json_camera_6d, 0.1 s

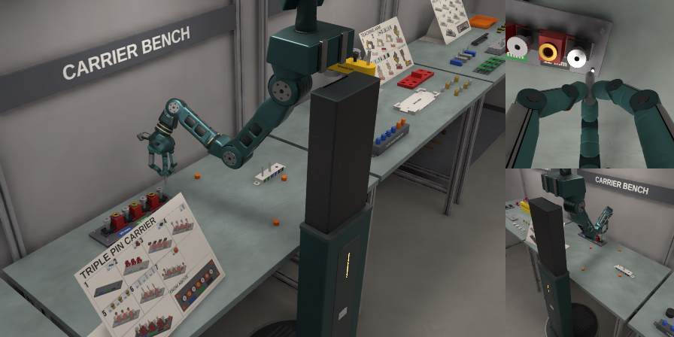R -318 10 1983, 2 85 52, 85 -29 45, 6, tips 0 -11 152, 10 6 153, -10 6 152. Base. Camera 1174, -1 -85 -52
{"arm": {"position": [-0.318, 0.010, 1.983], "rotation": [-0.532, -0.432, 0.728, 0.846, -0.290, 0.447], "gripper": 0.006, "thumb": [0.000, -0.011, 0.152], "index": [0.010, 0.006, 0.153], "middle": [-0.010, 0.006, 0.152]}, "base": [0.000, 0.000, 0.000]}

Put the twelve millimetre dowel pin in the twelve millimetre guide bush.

{"arm": {"position": [-0.355, 0.025, 1.958], "rotation": [-0.597, -0.410, 0.690, 0.802, -0.316, 0.507], "gripper": 0.000, "thumb": [0.000, 0.002, 0.145], "index": [-0.007, -0.004, 0.142], "middle": [0.007, -0.004, 0.141]}, "base": [0.000, 0.000, 0.000]}
